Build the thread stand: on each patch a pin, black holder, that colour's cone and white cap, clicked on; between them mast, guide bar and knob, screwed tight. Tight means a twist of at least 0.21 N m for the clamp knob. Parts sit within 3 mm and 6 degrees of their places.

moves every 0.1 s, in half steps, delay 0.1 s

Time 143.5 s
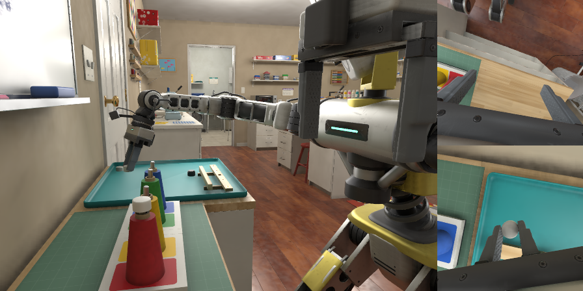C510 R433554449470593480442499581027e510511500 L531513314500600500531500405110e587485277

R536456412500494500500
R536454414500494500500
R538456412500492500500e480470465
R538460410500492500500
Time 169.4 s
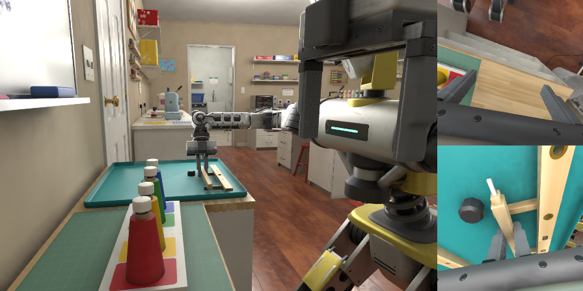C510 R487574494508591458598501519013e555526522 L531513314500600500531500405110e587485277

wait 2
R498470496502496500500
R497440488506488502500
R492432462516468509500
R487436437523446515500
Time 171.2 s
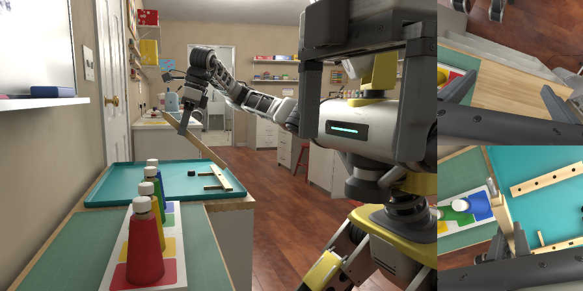C510 R473526442468594492485503599013e520502507 L531513314500600500531500405110e587485277

R481434407484432531500e485480479
R483434405483432529500e487484483
R485432403479434529500
R487434403475434527500
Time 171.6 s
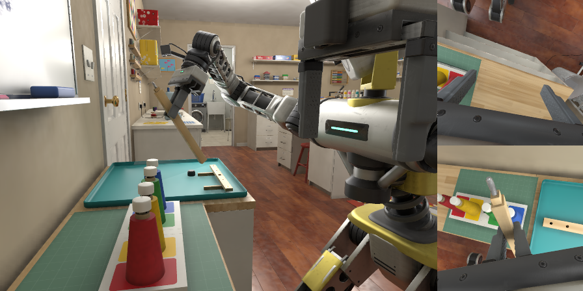C510 R469512421458583464438503578013e516497502 L531513314500600500531500405110e587485277

R489434403473432523500
R491436403469430517500
R493450402465430512500
R495470404464430508500
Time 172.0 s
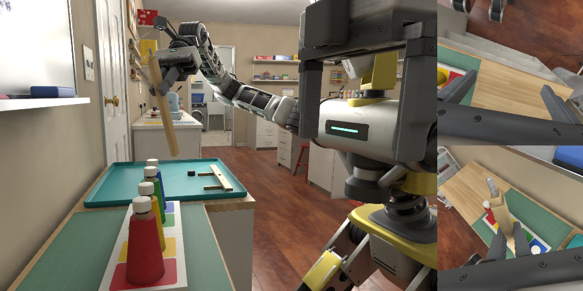C510 R467498399473566430407502537013e509497495 L531513314500600500531500405110e587485277

R496506412466434506500
R500542426470442503500
R500576456480466501500
R501598486492488502500e496552506
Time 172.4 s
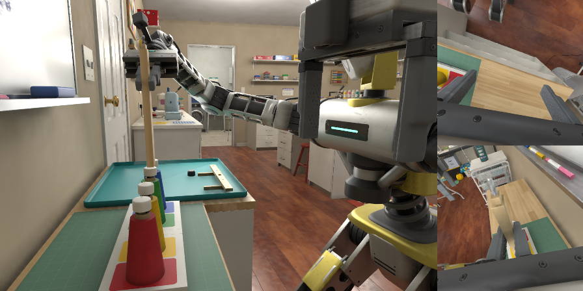C510 R466498380511545412401501488013e498507481 L531513314500600500531500405110e587485277

R502606502e507546522
R502602502e507540520
R500584500
R500562500
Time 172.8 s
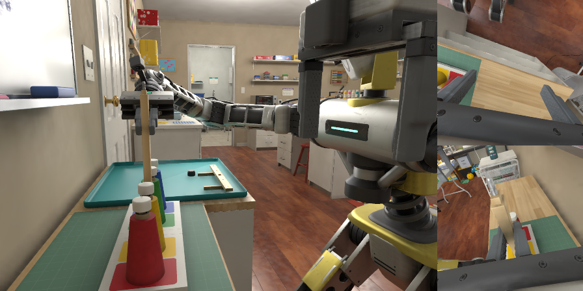C510 R466520378516542410401500483013e498518484 L531513314500600500531500405110e587485277

R500534500
hold
hold
hold
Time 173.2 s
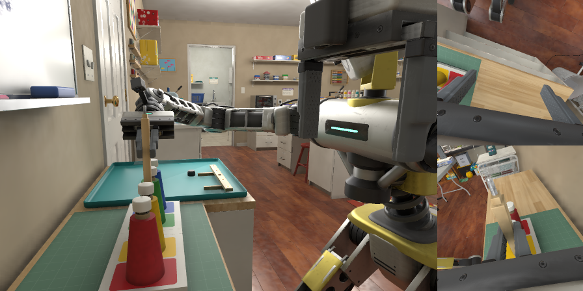C510 R466528378515542411401500483013e499521485 L531513314500600500531500405110e587485277

hold
R500504502
R500508502
R502510502
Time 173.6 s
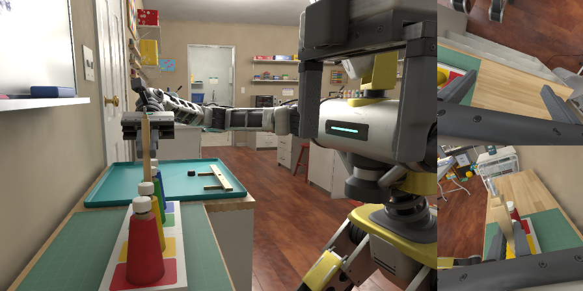C510 R466529379515542411401500483013e499521485 L531513314500600500531500405110e587485277

R502510502
R500512502502500500500
R498512500
R500508500
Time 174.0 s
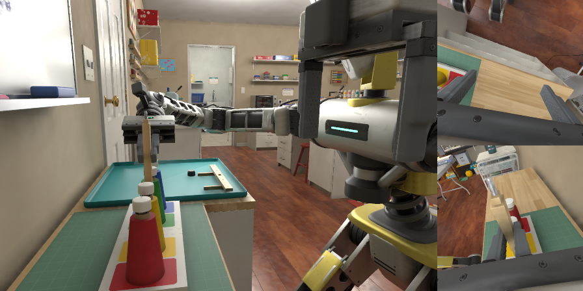C510 R466531379516542411401500483013e499522486 L531513314500600500531500405110e587485277

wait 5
R500498502
hold
hold
R500500502
hold
R500502502
R500508502
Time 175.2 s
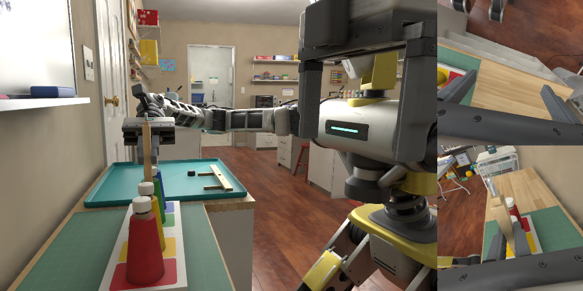C510 R466532379516542411401500483013e499523486 L531513314500600500531500405110e587485277

R500514502
R500516502
R500514502
hold
